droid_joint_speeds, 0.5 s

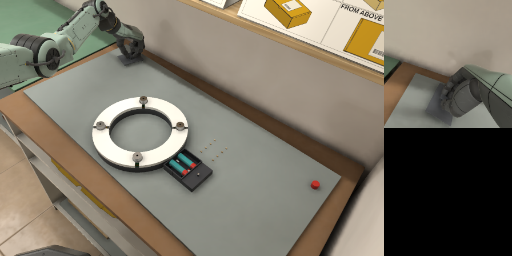R joints -30 60 32 -26 -63 53, 823 365 800, 2 8 -100, 96 -26 0, 8, tips 19 39 148, 31 66 149, 8 67 149, -13 48 74. Torso joints 513. Base. Camera 168 -549 1510, 53 45 -72, 68 -73 5

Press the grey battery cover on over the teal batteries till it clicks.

[0.05, -0.17, 0.68, 0.12, -0.44, -0.28, 1.00, 0.000, 0.000, 0.000, 0.000, 0.000, 0.000, 0.000, 0.000, 0.000, 0.000, 0.003, -0.009, 0.000, 0.000, 0.000, 0.000]
